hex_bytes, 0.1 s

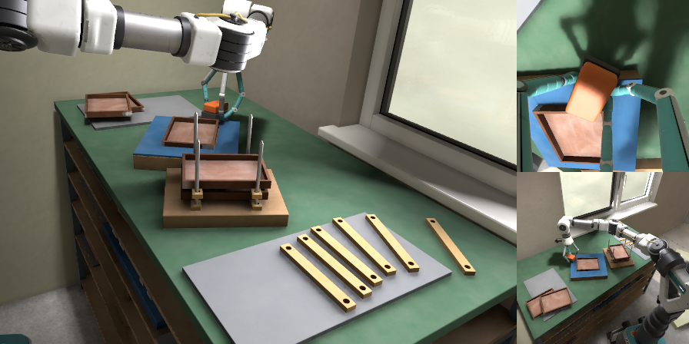R -79 431 1233, -10 99 -12, 83 2 -56, 35, tips 0 -45 198, 7 11 195, -5 12 194. Base. Camera 1290, 4 44 90, 100 -8 0

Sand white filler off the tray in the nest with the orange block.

83383C7E7800800800E29800800800800800800800800800800800800
